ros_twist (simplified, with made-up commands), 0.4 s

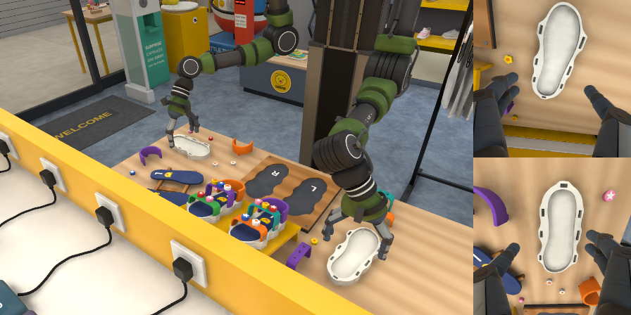R 392 -356 60, 0 0 -100, -100 -7 0, 103, tips 0 -61 145, 12 60 146, -12 60 146. L 533 319 80, 0 0 -100, -8 100 0, 103, tips 0 61 146, 12 -60 147, -12 -60 147. Base. Camera 1102 438 691, -64 -51 -57, -60 80 -3

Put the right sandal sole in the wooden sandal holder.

right_twist: {linear: {x: -0.020, y: 0.001, z: -0.029}, angular: {x: 0.01, y: 0.00, z: -0.21}}
right_gripper: {position: 0.103}
right_thumb: {thumb_x: 0.000, thumb_y: 0.000, thumb_z: 0.000}
right_index: {index_x: 0.000, index_y: 0.000, index_z: 0.000}
right_middle: {middle_x: 0.000, middle_y: 0.000, middle_z: 0.000}
left_twist: {linear: {x: -0.032, y: 0.001, z: -0.076}, angular: {x: 0.00, y: 0.00, z: -0.34}}
left_gripper: {position: 0.103}
left_thumb: {thumb_x: 0.000, thumb_y: 0.000, thumb_z: 0.000}
left_index: {index_x: 0.000, index_y: 0.000, index_z: 0.000}
left_middle: {middle_x: 0.000, middle_y: 0.000, middle_z: 0.000}
cmd_vel: {linear: {x: 0.000, y: 0.000}, angular: {z: 0.000}}
